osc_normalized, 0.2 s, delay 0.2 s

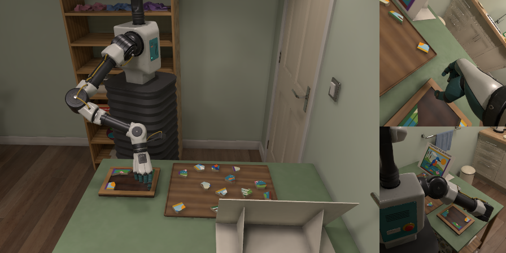R 298 -512 80, -3 5 -100, 62 -78 -5, 29, tips 15 16 124, 15 78 125, 6 44 74, -10 40 66, -21 39 59. Base. Camera 874 -1346 898, -36 80 -48, 91 41 -1

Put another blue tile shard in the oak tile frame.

[0.292, -0.052, -0.049, -0.025, -0.013, 0.158, 0.39, 0.000, 0.000, 0.000, 0.000, 0.000, 0.000, 0.000, 0.000, 0.000, 0.000, 0.000, 0.000, 0.000, 0.000, 0.000, 0.000, 0.000, 0.000]
